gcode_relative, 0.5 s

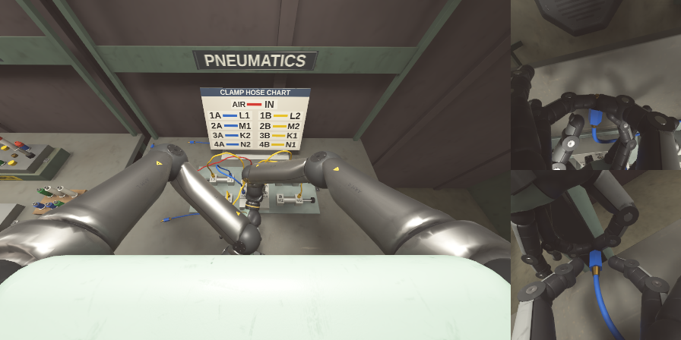R 235 41 84, -88 19 -44, 34 89 -29, 29, tips 0 -24 144, 23 102 129, 0 23 146, -23 103 129. L 203 49 71, 15 -3 -99, 32 95 2, 0, tips 0 9 128, 23 -78 145, 0 -7 130, -23 -77 145. Base. Head 0 57. Camera 125 -1 818, 54 0 -84, 0 -100 0

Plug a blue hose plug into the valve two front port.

T1 G91 G1 X0.2 Y0.7 Z0.1 A0.0 B0.0 C0.0 S12.1
T1 M100 (thumb) 0.0 8.6 -0.1
T1 M100 (middle) 0.0 -7.7 0.6
T2 G91 G1 X0.0 Y0.4 Z0.0
